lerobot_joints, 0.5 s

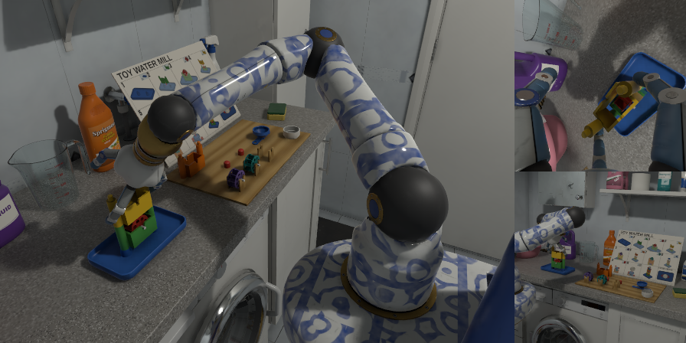R joints 53 64 93 122 73 -69 82, 586 59 135, 65 -3 -76, -76 3 -65, 120, tips 0 -76 147, 54 29 147, -59 31 147. Torso joints 572. Base. Camera 74 485 559, 37 -76 -54, -91 -42 -2
{"j1.pos": 52.7, "j2.pos": 63.7, "j3.pos": 93.3, "j4.pos": 122.1, "j5.pos": 73.2, "j6.pos": -69.1, "j7.pos": 82.1, "grip.pos": 84, "thumb_x.pos": 0.0, "thumb_y.pos": -76.0, "thumb_z.pos": 146.8, "index_x.pos": 54.2, "index_y.pos": 29.4, "index_z.pos": 146.9, "middle_x.pos": -58.9, "middle_y.pos": 30.5, "middle_z.pos": 147.0, "t1.pos": 572.4, "forward.pos": 0.0, "left.pos": 0.0, "turn_left.pos": 0.0}

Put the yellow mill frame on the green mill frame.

{"j1.pos": 52.6, "j2.pos": 63.7, "j3.pos": 93.1, "j4.pos": 122.2, "j5.pos": 73.0, "j6.pos": -69.1, "j7.pos": 82.2, "grip.pos": 91, "thumb_x.pos": 0.0, "thumb_y.pos": -76.1, "thumb_z.pos": 146.8, "index_x.pos": 62.9, "index_y.pos": 34.6, "index_z.pos": 147.7, "middle_x.pos": -64.9, "middle_y.pos": 34.4, "middle_z.pos": 148.0, "t1.pos": 572.3, "forward.pos": 0.2, "left.pos": 0.1, "turn_left.pos": 0.0}
